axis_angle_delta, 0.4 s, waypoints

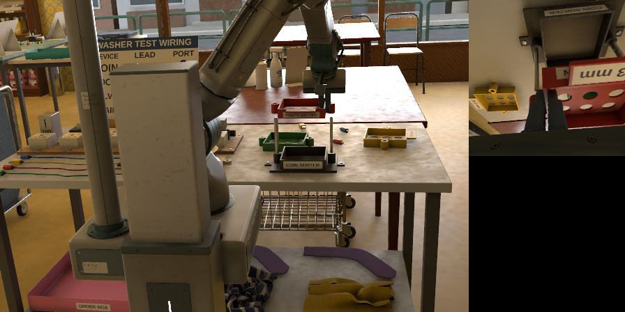R 494 -279 181, 51 -1 -86, 3 100 1, 3. Camera -1064 -282 560, 94 16 -31, 15 -99 -6

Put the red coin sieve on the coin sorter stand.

position: 0.1 0.1 -1.1; rotation: 0.67 -0.24 0.71 0.7; gripper: 0.0
